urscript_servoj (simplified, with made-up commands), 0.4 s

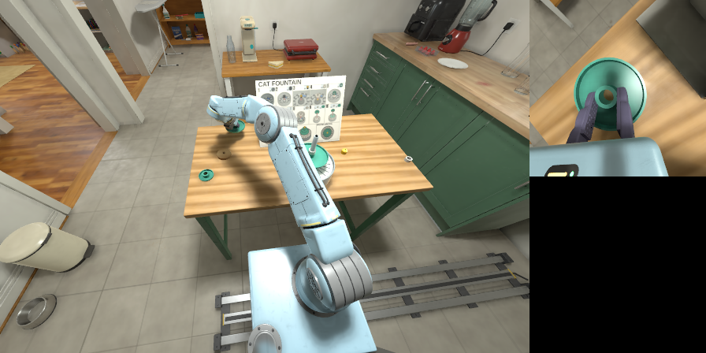R joints -11 63 32 56 -88 71 -114, 776 223 934, 50 -28 -82, -49 -87 0, 28. Torso joints 512. Base. Camera 14 175 1491, 60 -7 -80, -12 -99 0
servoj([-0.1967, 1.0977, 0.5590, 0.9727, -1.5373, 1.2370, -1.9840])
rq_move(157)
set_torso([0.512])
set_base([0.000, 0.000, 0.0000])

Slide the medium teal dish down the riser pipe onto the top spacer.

servoj([-0.1796, 0.9609, 0.5924, 0.9485, -1.5089, 1.4078, -2.1258])
rq_move(188)
set_torso([0.511])
